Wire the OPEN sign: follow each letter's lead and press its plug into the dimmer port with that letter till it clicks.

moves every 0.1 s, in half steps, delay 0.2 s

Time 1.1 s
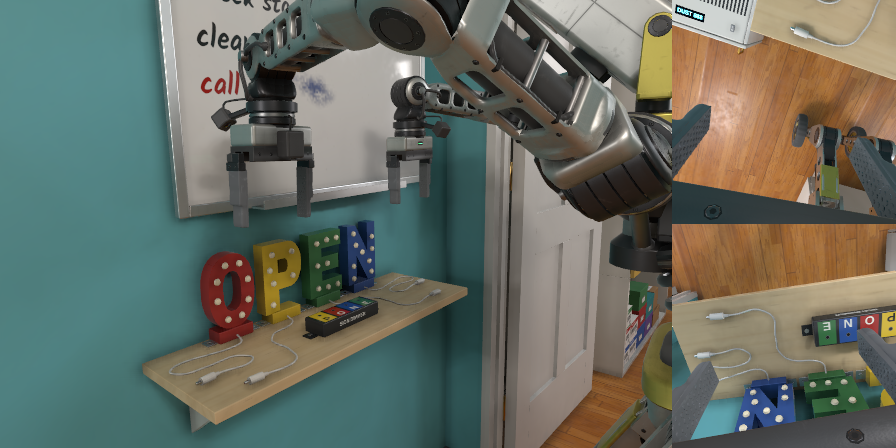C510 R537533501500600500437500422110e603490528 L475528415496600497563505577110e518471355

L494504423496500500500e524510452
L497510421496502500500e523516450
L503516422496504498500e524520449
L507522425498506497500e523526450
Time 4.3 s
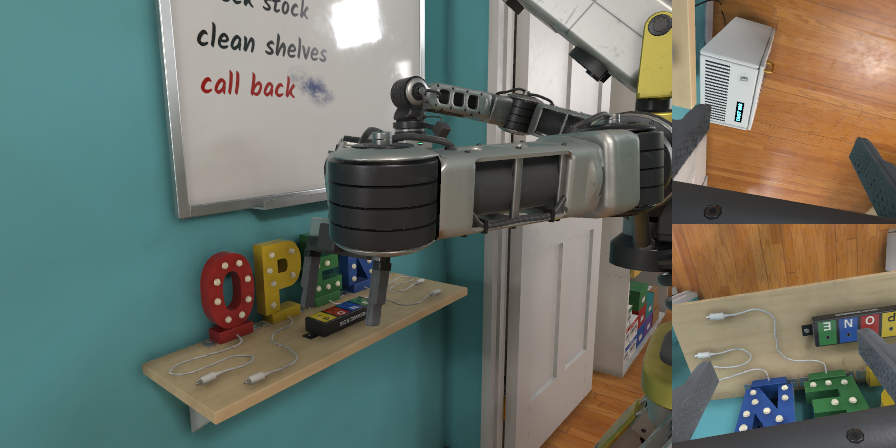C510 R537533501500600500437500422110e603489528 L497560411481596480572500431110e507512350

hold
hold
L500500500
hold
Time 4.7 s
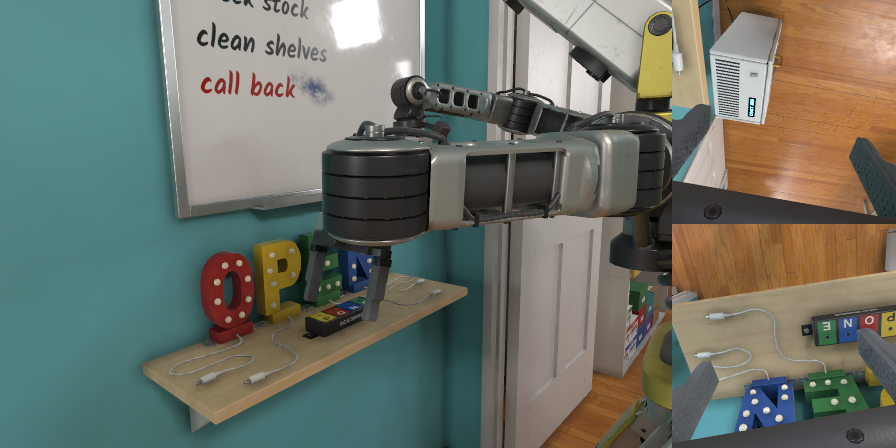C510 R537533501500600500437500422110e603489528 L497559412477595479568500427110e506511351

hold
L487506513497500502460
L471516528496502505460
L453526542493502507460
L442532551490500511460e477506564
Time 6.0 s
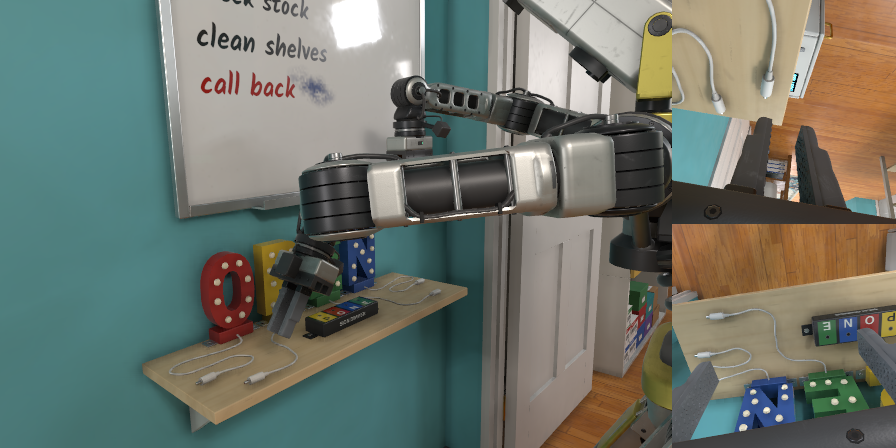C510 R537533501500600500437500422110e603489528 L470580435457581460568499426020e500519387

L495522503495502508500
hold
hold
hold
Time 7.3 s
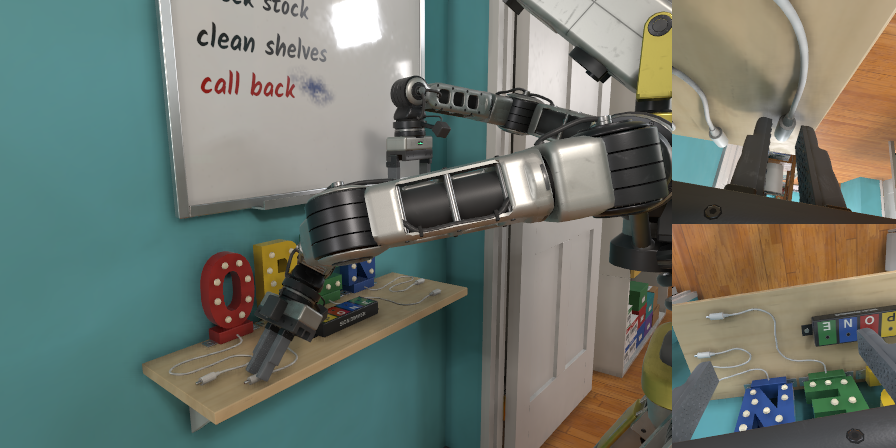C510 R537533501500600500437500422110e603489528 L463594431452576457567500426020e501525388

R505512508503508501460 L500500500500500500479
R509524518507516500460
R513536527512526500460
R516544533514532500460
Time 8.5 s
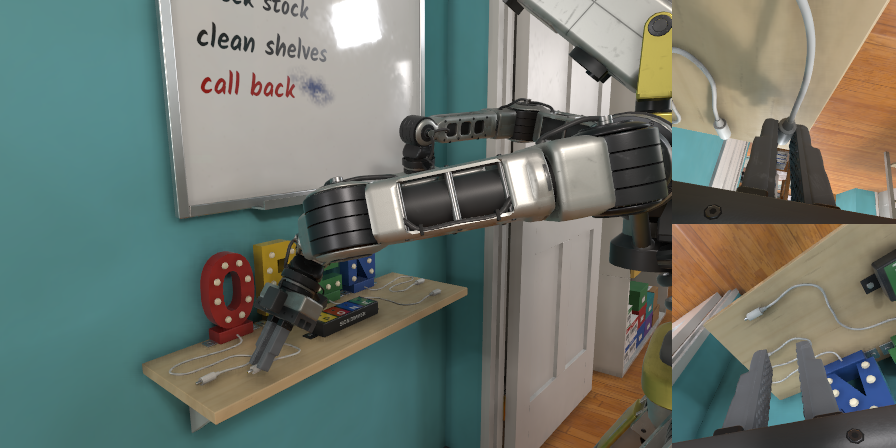C510 R545553515505597522407512466021e608495532 L465588433458583463571504430011e500522385

R514538522515534502500 L529470546532486487500
R514538522515532502500 L531472549532486487500
R513536520516532499500 L531476549531484485500
R512534519516534499500 L531478552531486485500
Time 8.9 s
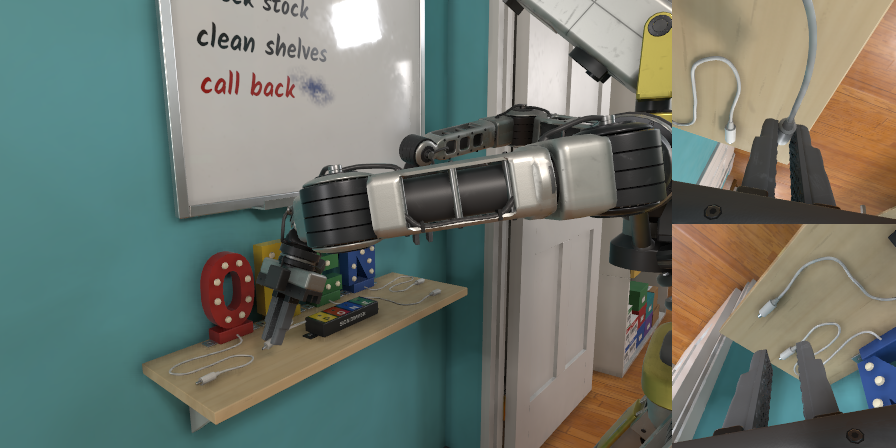C510 R548561520511594532401514492021e606498532 L470581442470593480578512439011e500520383

R512534516514534500500 L532480553532486487500
R512534516515534502500 L532480553532486487500
R511532514517534501500 L529484553532486487500
R509530511514534500500 L526488552532486487500
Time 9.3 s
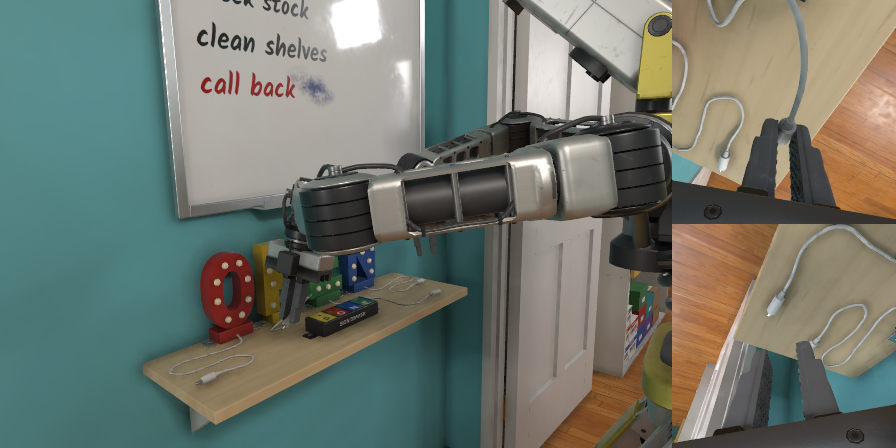C510 R550569525520590538403514519021e603501531 L477576453481598499586517452011e500521383

R508530512514534500500 L525490550532486487500e501508494
R509530511514534500500 L524490549534486486500e501506490
R508528509517534501500 L522494545532486487500
R506526506517534501500 L520496542532486487500
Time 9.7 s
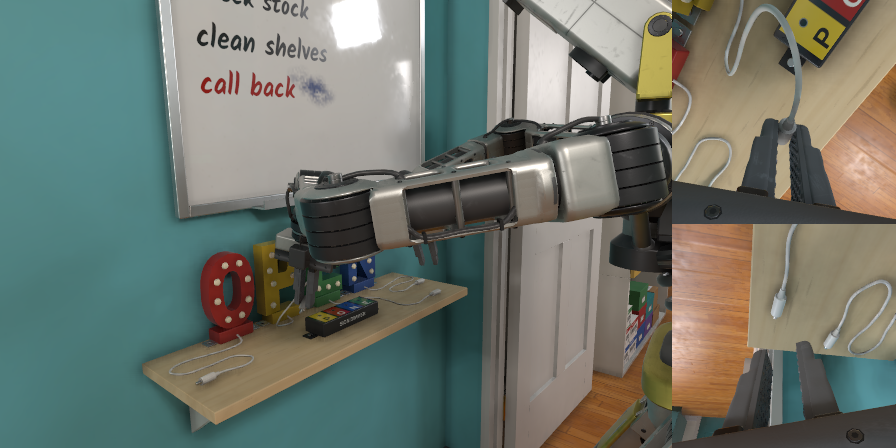C510 R552576527530586542411510544021e599506528 L483573464489597521592518465011e500523381

R505524504514532500500 L515498538532486487500
R507524503514532500500 L513502535532486487500
R506524501512524500500 L510506531532486487500
R503524501507516500500 L509508530534486486500
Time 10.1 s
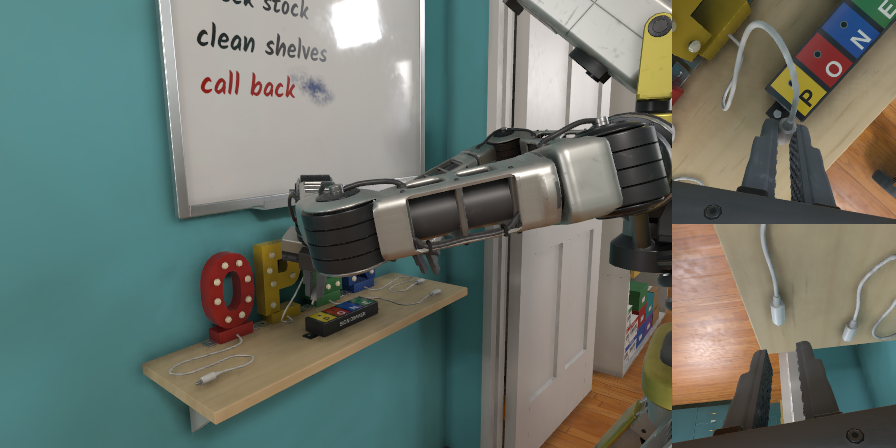C510 R554581528541581542425504566021e595511525 L486573473495590542597515479011e501527378

R501514502 L504510526534486486500
L502510522532486487500
L500512519532486487500
R500500500 L498516515530486488500
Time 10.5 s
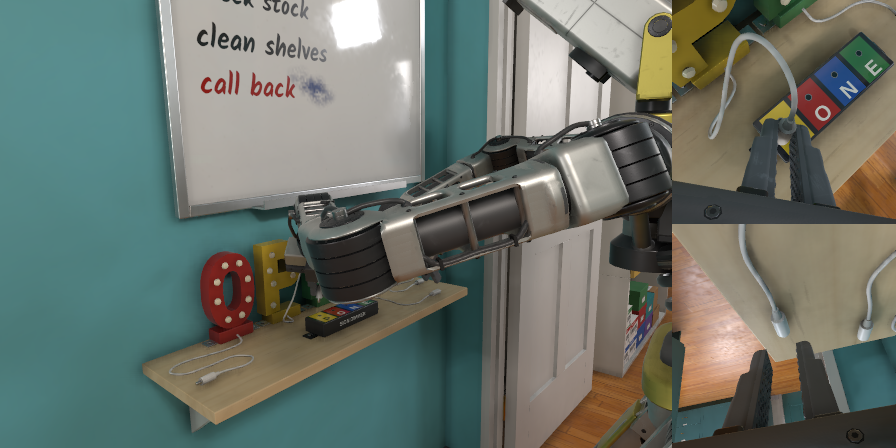C510 R554585529545579542432500573021e593513524 L488575479499578562599508492011e503533373

L496524509521490492500
L497528507511496495500
L499520506
hold
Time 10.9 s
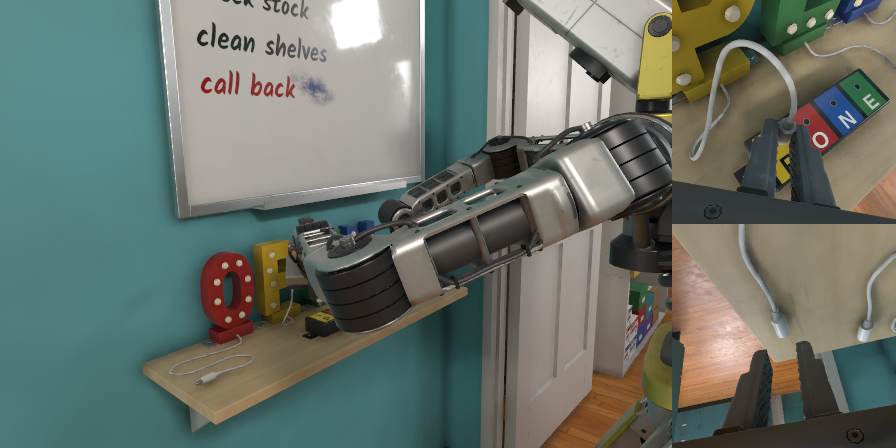C510 R554585529545579542432500573021e593513524 L488579482498566575600501501011e505538371

L500502500500498500500
hold
L500500500500500500500
hold
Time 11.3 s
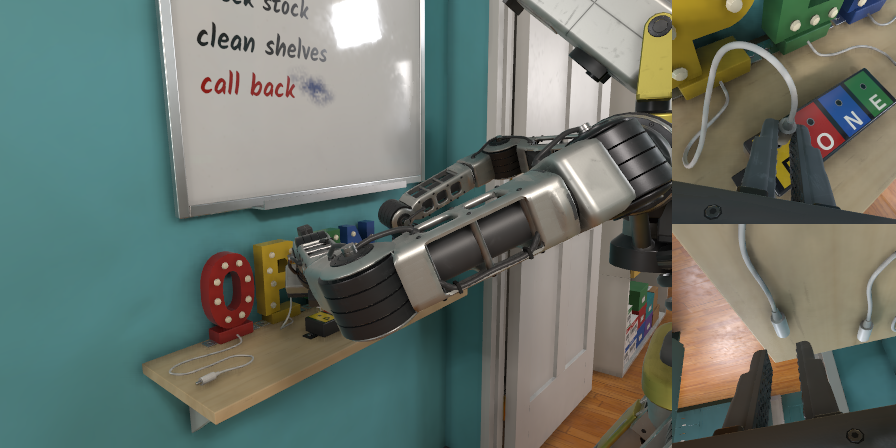C510 R554585529545579542432500573021e594513524 L488581483498565576600500502011e506539371

hold
R502514503 L499504498502500499500
R507528507 L499510498503500498500
R508534509 L497512499
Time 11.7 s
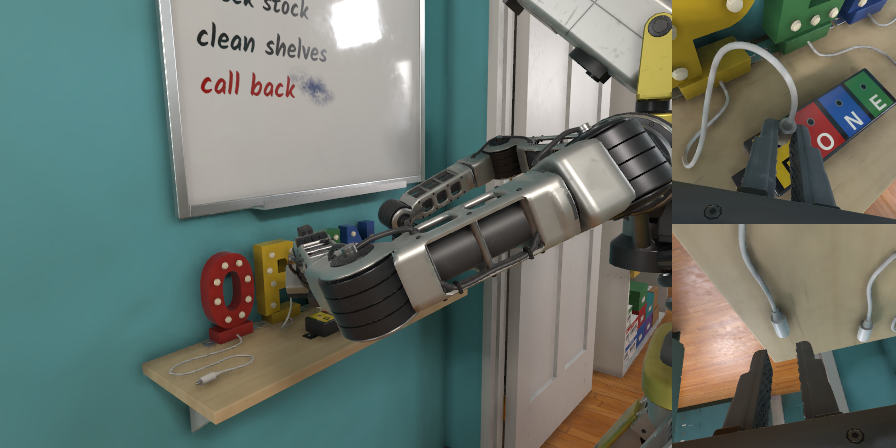C510 R554585529545579542432500573021e594514524 L487580483498565576600500502011e506539371

R507534507 L498512501
R505528504 L500512500
R504520502 L500514500
L502518499498500501500
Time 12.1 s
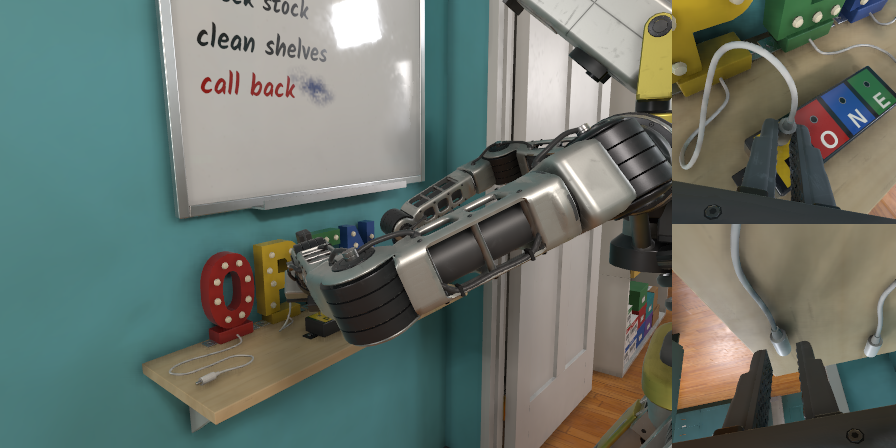C510 R556592530545579542432500573021e594518524 L487583483499563577600499502011e506541371

L501526497496500500500
L501530497493500500500
L500534496
L500530496
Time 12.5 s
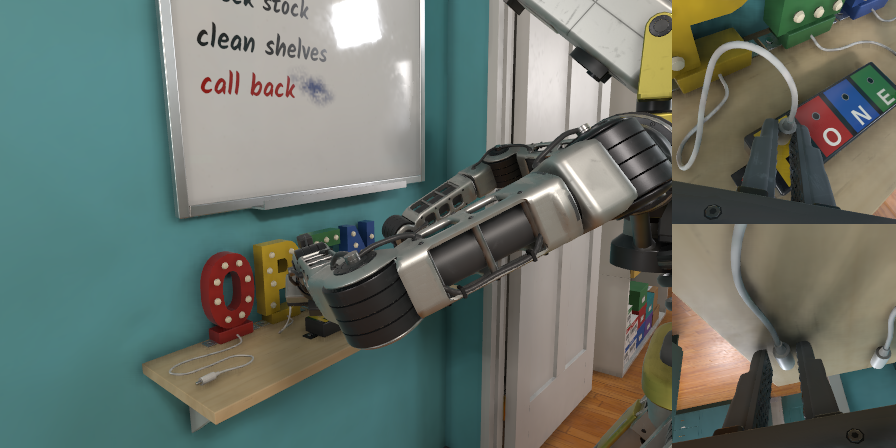C510 R557594530545579542432500573021e594518524 L487585483499563577600500502011e506541371

R498502501
hold
hold
hold
hold
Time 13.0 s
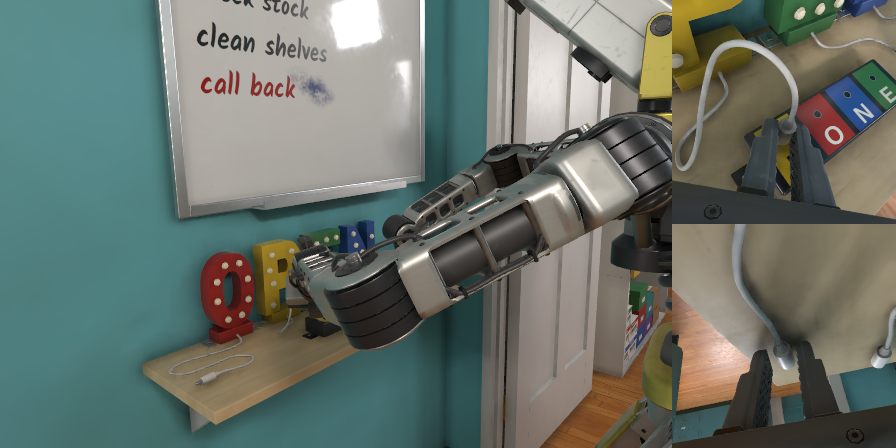C510 R557594530545579542432500573021e594518524 L487585483498563578600500502011e507542371

R497502502 L500530496492500498500
hold
hold
R496502500
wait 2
R498502501 L501518497494500499500
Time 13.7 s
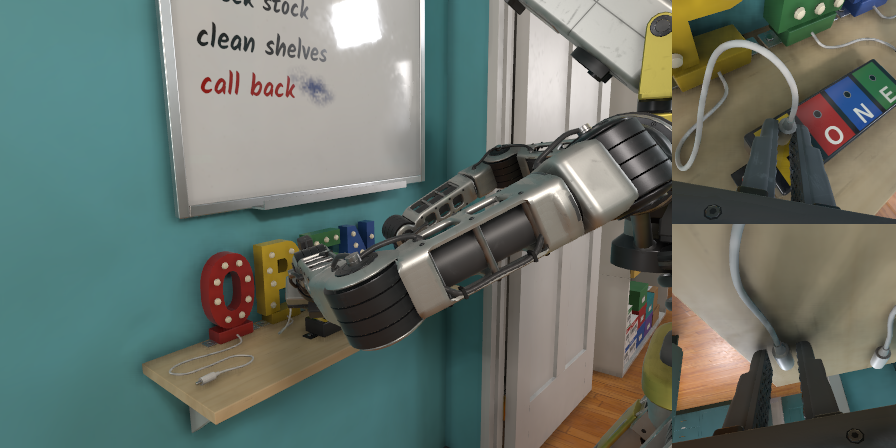C510 R556594531545579542432500573021e594519524 L487585483499563577600500502011e507542371

L501508497496500498500
L500502500497500499500
L500496500499500498500
hold
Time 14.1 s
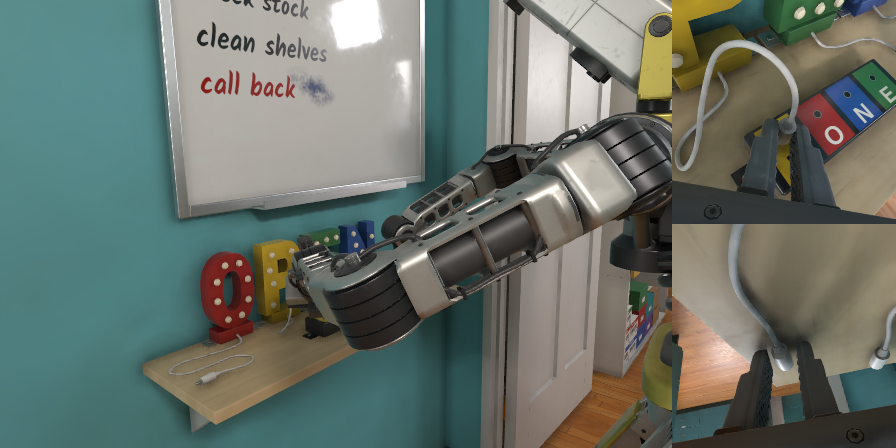C510 R556594531545579542432500573021e594518524 L487585483499564577600500502011e506542371

hold
R498502501501500502479 L500496500500500500510
hold
hold
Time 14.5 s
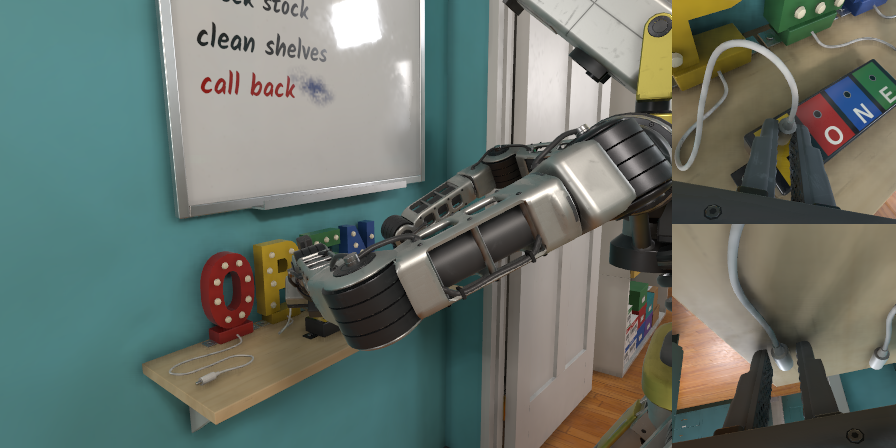C510 R556594531545579542432500573012e594518524 L487585483499564577600499502011e506541371

hold
R500500500 L500500496
R498488497498500504500 L500490478e499486477
R494472494495504510500 L501478457498500501500e499474458
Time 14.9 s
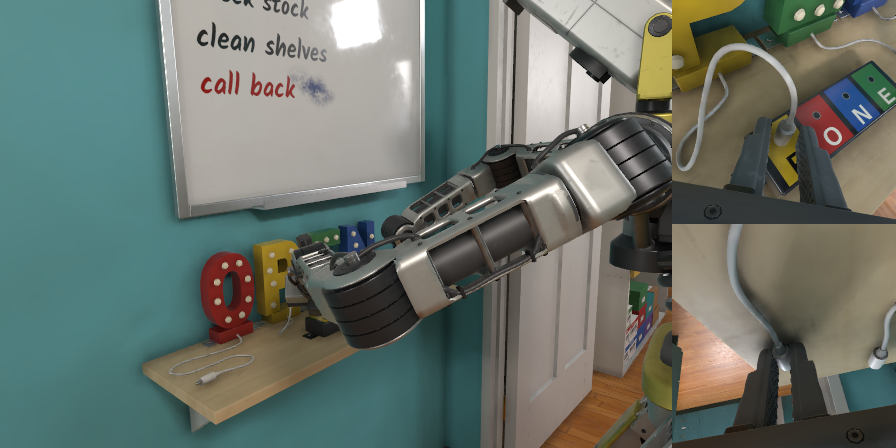C510 R556594531545579542432500573011e594518524 L487584482499564577600500502021e506541371

R484464489491508520500 L499470443489504505500
R475466483488510526500 L500470441477510508500
R468466475488512529500 L497468443469512510500
R463468472487514532500 L495470444464512511500
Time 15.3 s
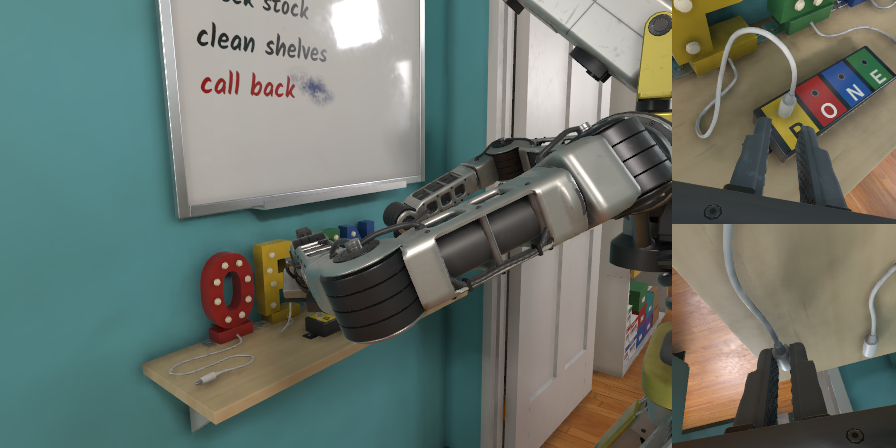C510 R553588528536586536435495576011e598514527 L487579472499570572600503499021e506534363

R457470470487512532500 L493472445464514511500
R455472470487512532500e513482509 L492472446465514513500e496484500
R453474468487512532500 L487470446465512513500e492470505
R452478466487512532500 L486472448464512511500e489462509
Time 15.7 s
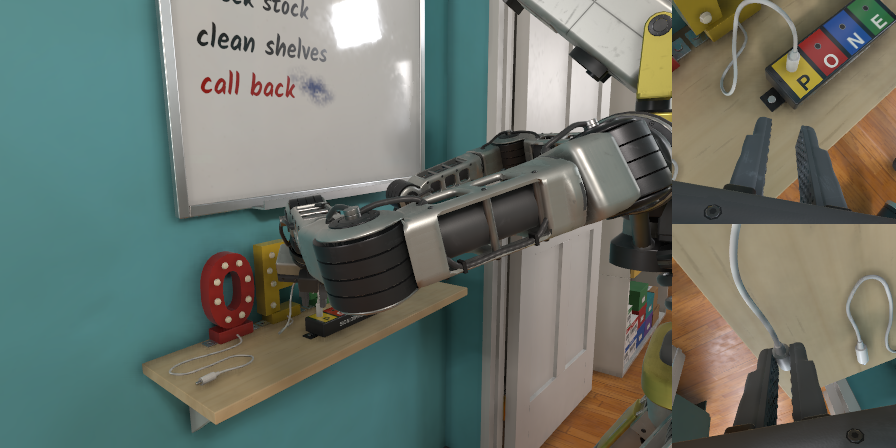C510 R544581522517595525445489583011e601510530 L486572460498586552599510487021e504528361

R451480467487512532500 L482474450464512511500e490466511
R449482468487512532500 L480478451465514513500
R450484470485512533500 L477480453465514513500
R452486469485512533500 L474484455464512511500
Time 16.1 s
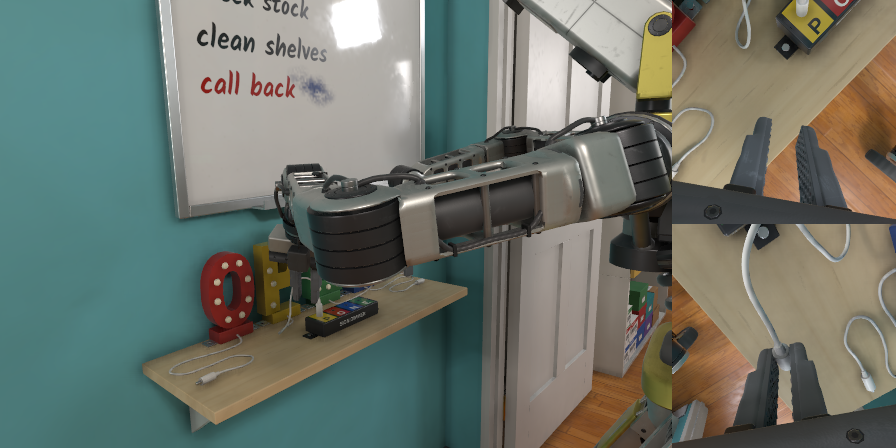C510 R534576515496599515456485588011e602509531 L482567449493596529596514475021e502521363

R454490472487512532500 L471488459464512511500
R455492474486512530500 L468492461464514514500
R457494478487512532500 L466498465464514514500
R461496480487512532500 L463504469465512513500
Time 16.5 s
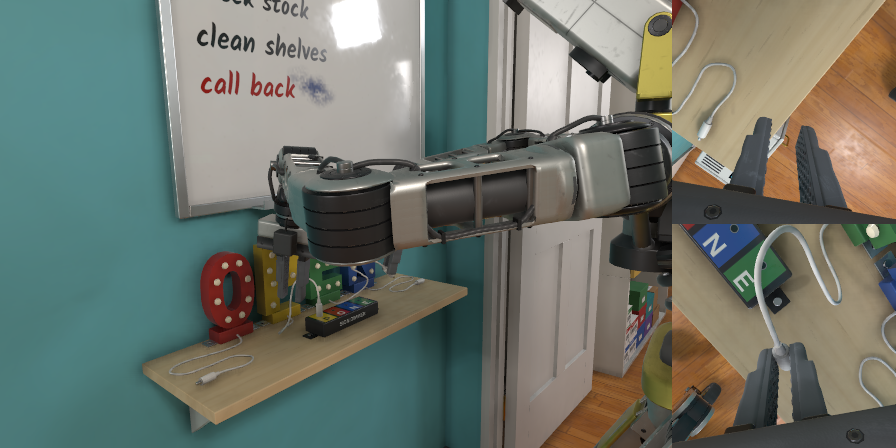C510 R524574509474596506468485593011e604511532 L476564439486599504592514462021e501518368

R465500482487512532500 L459510474465512513500
R465500487487512532500 L458516479465512513500
R470504491487512532500 L455522486465512513500
R473506491487512532500 L453528490465512513500
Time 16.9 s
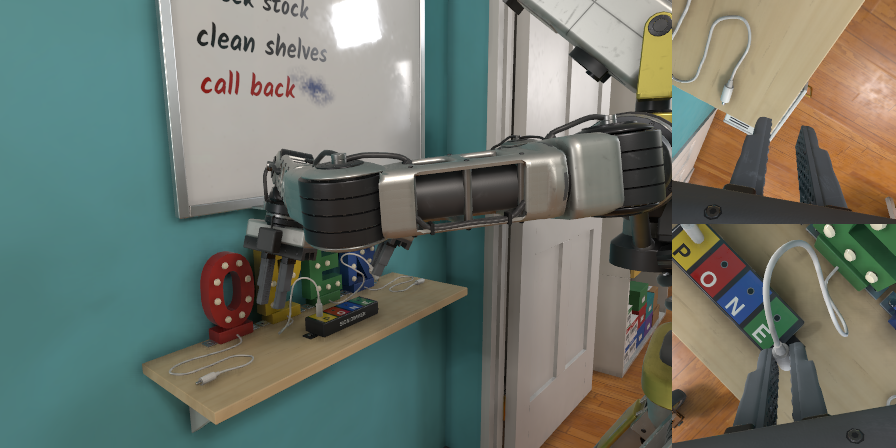C510 R516573505452588501480488597011e607516534 L468566434477595480586511451021e500517375

R475508495487514532500 L450536496465514513500
R479510497487512532500 L451544505465514513500
R483512499487512532500 L449552513467512512500
R487514501487512532500 L449556521471510511500
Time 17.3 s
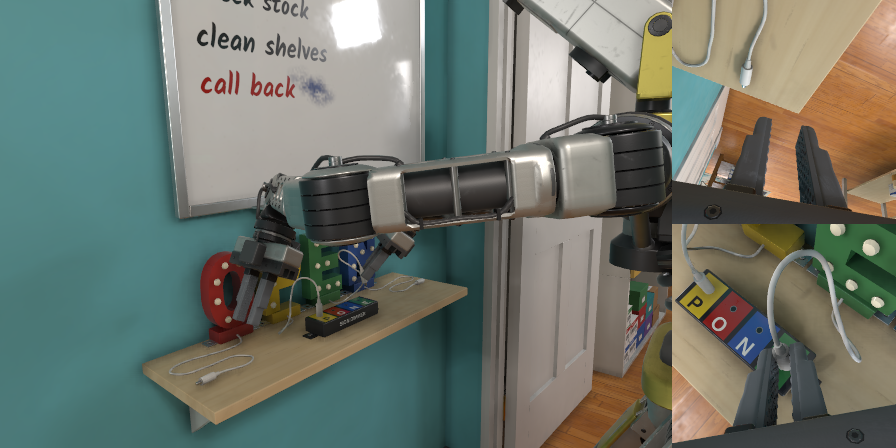C510 R510575504433574498491494599011e611523535 L457573433466585459580504441021e500519387

R489522502491508523500e517542496 L458552524484508508500
R492528503496504512500 L470544524
R494518502 L483526514
R498508501
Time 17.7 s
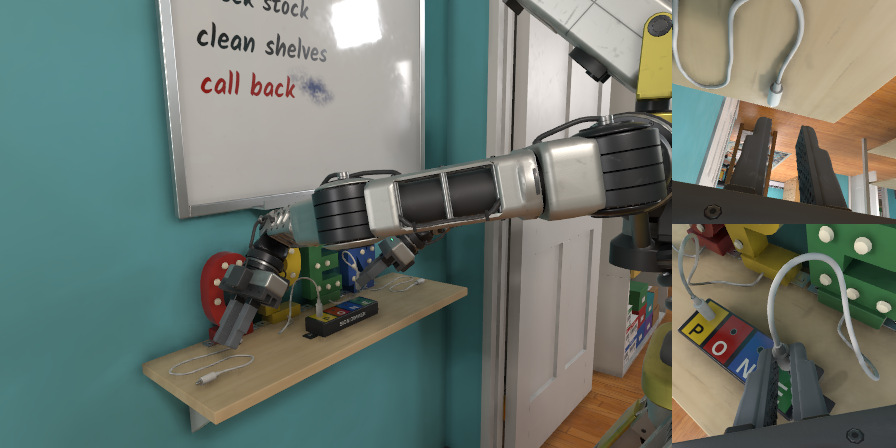C510 R508579504422562498498500600011e615532535 L448584437459577450577499436021e503524402

R501500502500500500500
L501500502500500500500
R500500500
hold
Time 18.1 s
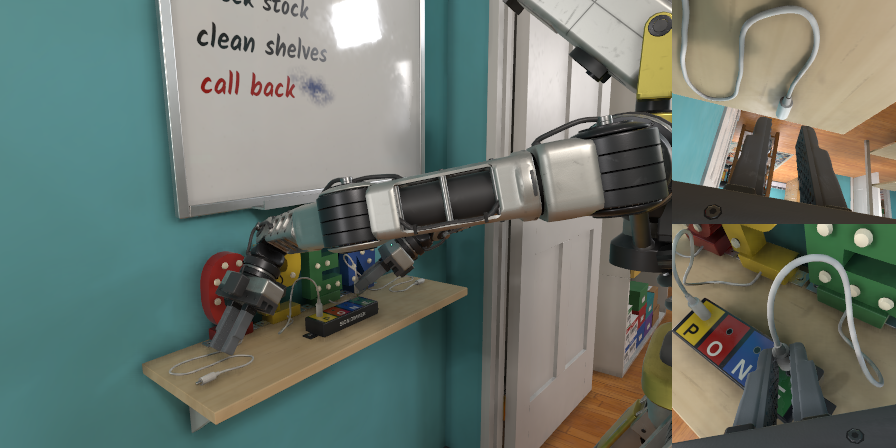C510 R508580504421562498498500600011e616533534 L448585438459577450577500436021e503525403

hold
hold
hold
R502498499
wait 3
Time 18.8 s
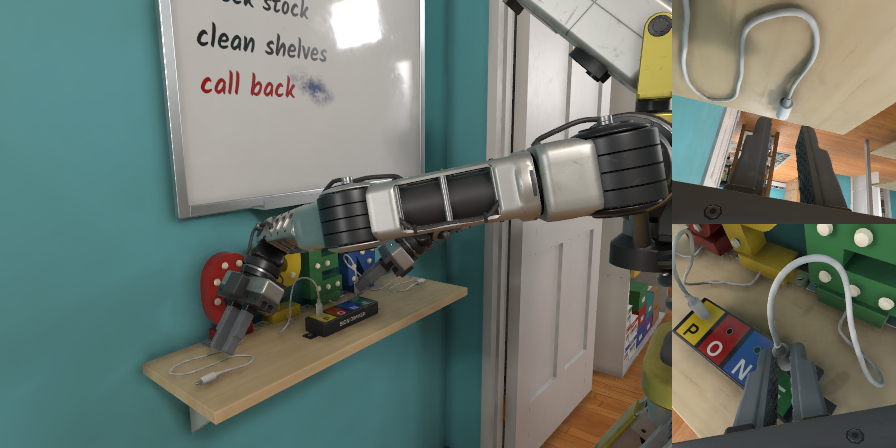C510 R508580504421562498498500600011e616533534 L448585438459577450577500436021e503525404

R500506500501500502500 L491514489
R503510501502500503500 L482526479
R503514501 L480534472
R500512500 L483534477
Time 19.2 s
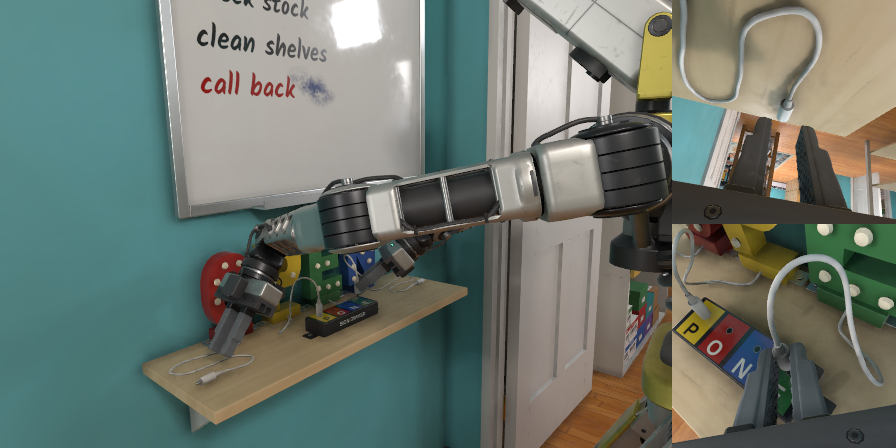C510 R508581504421561499498499600011e616534534 L446587436459577450577500436021e503526403

R498512501 L486530483
R499514498 L491522489
R502520499 L495512496
R503528501500500496500
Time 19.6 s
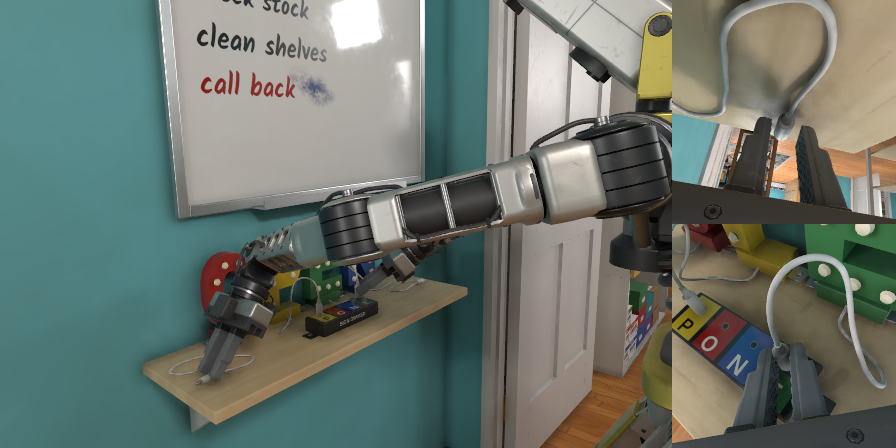C510 R508583504420560499498499600011e617536534 L443594432459577450577500436021e504529402

R503532501
R503538501499500491500
hold
R503530501
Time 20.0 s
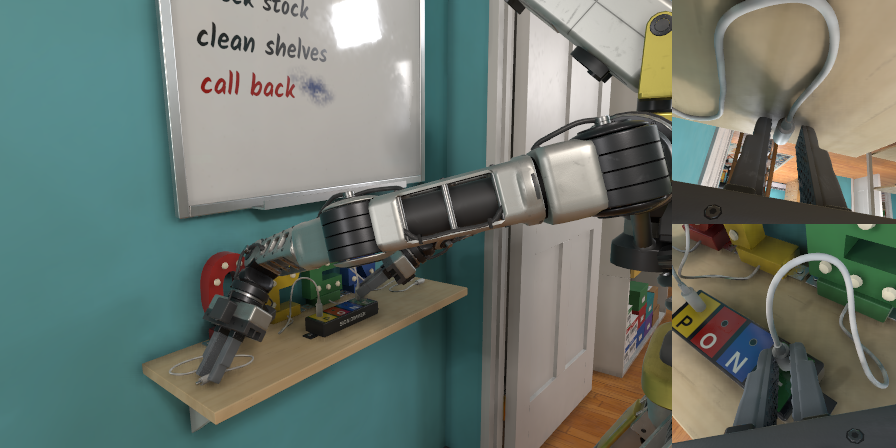C510 R508585504420560498497499600011e617537533 L443594432459576450577500436021e504530403

R506530501500502493500
L498502501
hold
hold
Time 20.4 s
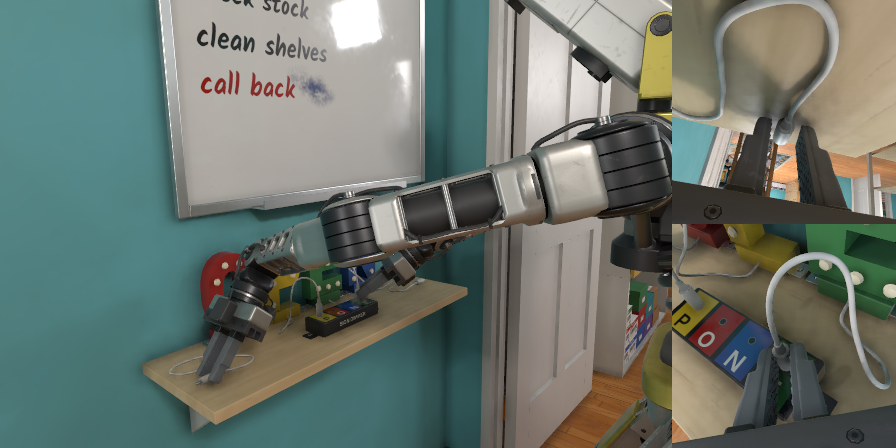C510 R508585504420560498498499600011e617538533 L443594432459577450577500436021e504530403

hold
hold
L497504502
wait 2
R503518501500500493500
R503508501500500496500
R501502502e497490502
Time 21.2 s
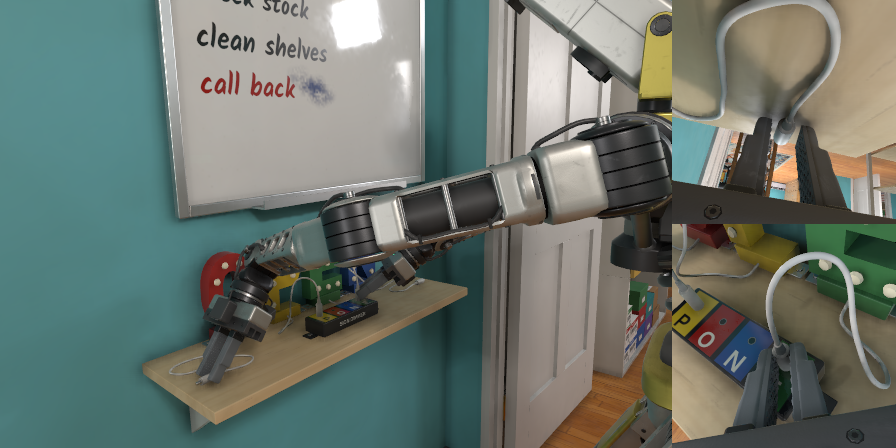C510 R508585504420560499498499600011e617538533 L443594432459577450577500436021e504530403

R500498500e497490502
R500496500500502500500e498494501
Re501498502
Le499494503
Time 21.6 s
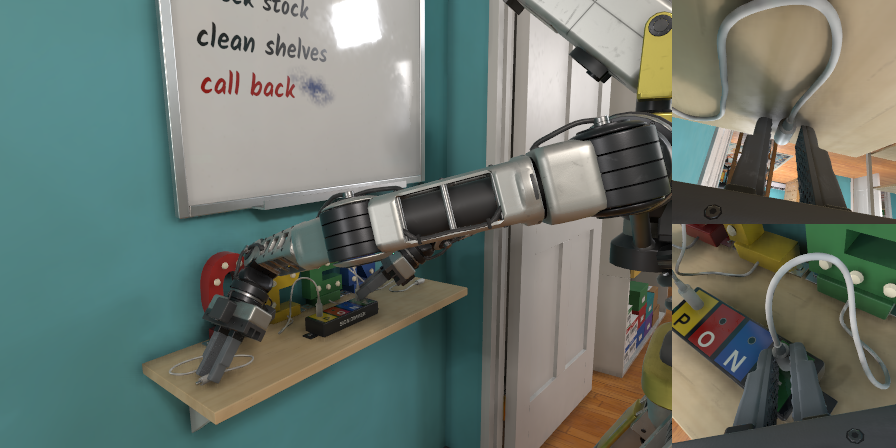C510 R508585504421561498498499600011e616536533 L443594432459576450577500436021e504530403

hold
hold
R500496500500498500510 L498504501500500500479
hold
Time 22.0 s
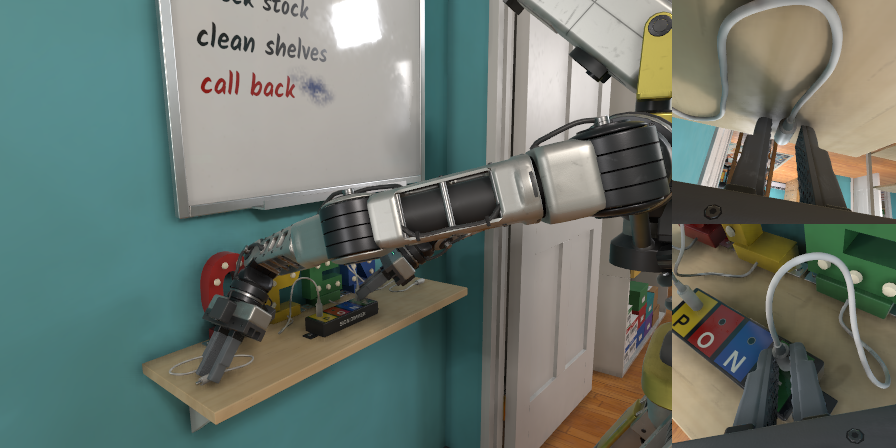C510 R508585504420561499498499600011e616536533 L443594432459576450577499436021e504529403

hold
hold
R504502500 L502502499
R522492500 L506488501504498500500
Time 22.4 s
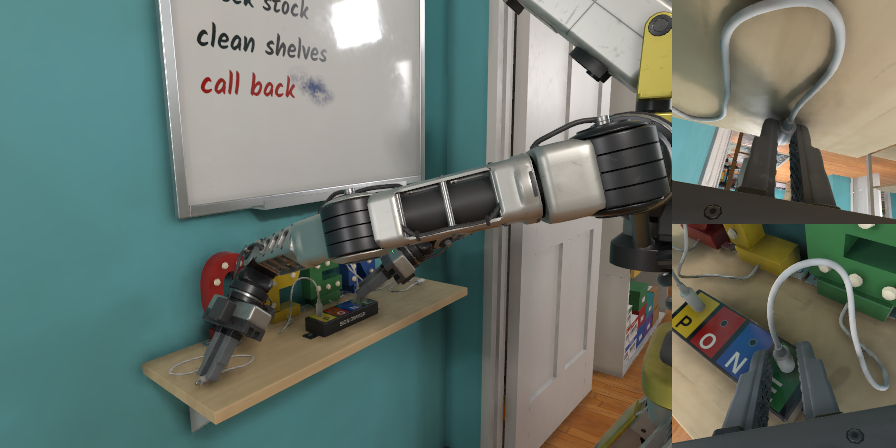C510 R508584504420560498497499600021e616536534 L442594432459576450577500436011e504529404

R542480502502500499500 L513472506511494498500
R553470502505496490500 L527462513521490496500
R554470503509492477500 L543464523530486495500
R553472504512490471500 L553466528535482495500
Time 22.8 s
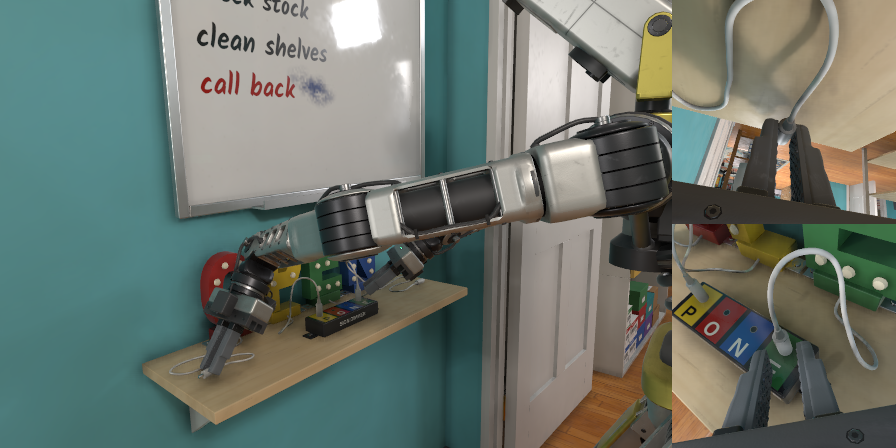C510 R516580504422563499497498600021e622533537 L446589434462581455580504439011e502526398

R552472507513488468500 L562466534535482492500
R551472510513488465500 L570468539535482492500
R550472511513488465500 L573472544533482493500
R549474514513488465500 L577476546533482493500
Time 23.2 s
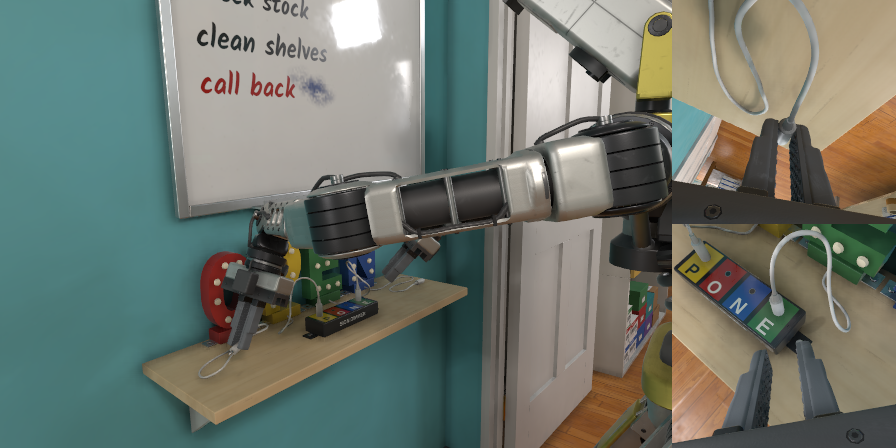C510 R527574506438579500487490599021e623520540 L458582441470592473587514452011e500523388

R547474518515488467500e498448501 L576478549533484493500e499500477
R546476520515488467500 L574480550533484493500e500502478
R545478521512488466500 L573480551536482494500e501506483
R542480525512488466500 L569484553536482494500e501508487
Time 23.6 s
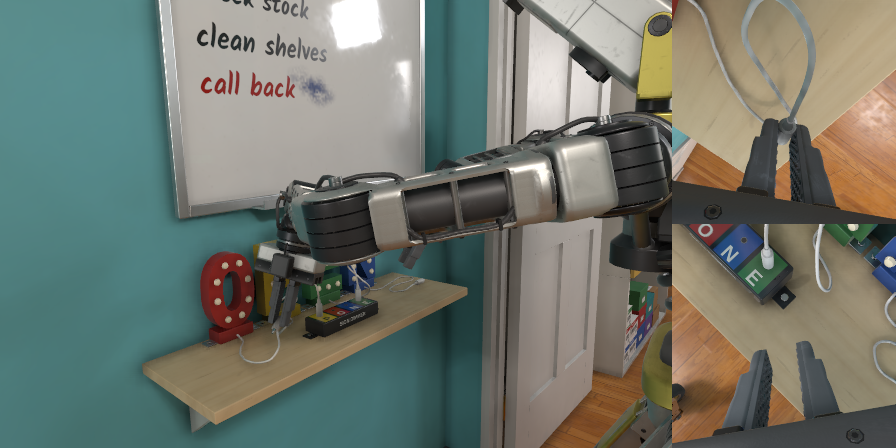C510 R537569509459591504475485596021e623509541 L475577451477597494593520468011e500523383

R540482529515488467500 L564488552535482492500
R539486532515488467500 L558490553533484493500
R536490534515488467500 L551492553535484495500
R531494537515488467500 L545496552535484495500
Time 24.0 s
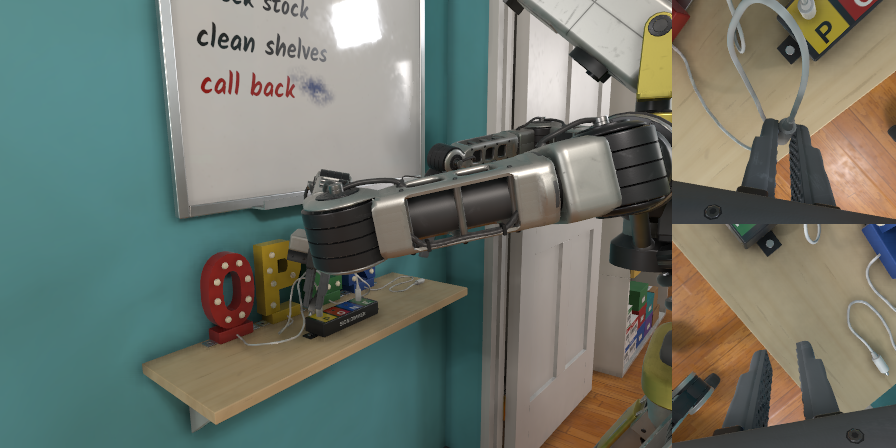C510 R546565515481598511463483591021e621503540 L488574462481597516597522486011e501526381

R527498539513488468500 L537498550536482494500
R527502542512488466500 L528500548535482492500
R522506545515488467500 L522502545535484492500
R516512547515488467500 L515504542535484495500
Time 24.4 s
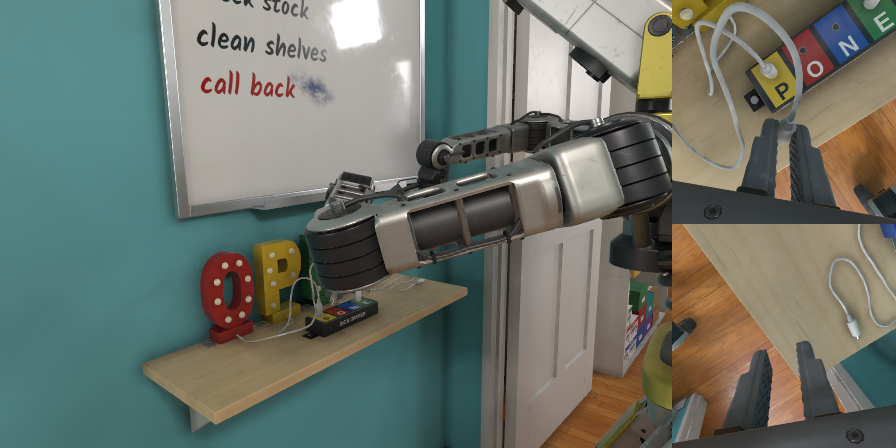C510 R552564524504598519451485586021e617500538 L497573473482591538598518504011e502531380

R511518547515488467500 L507506541535482495500
R508524550515488467500 L501510539535484495500
R503530550515488467500 L495512537535484495500
R497534552513488468500 L487514532535482495500
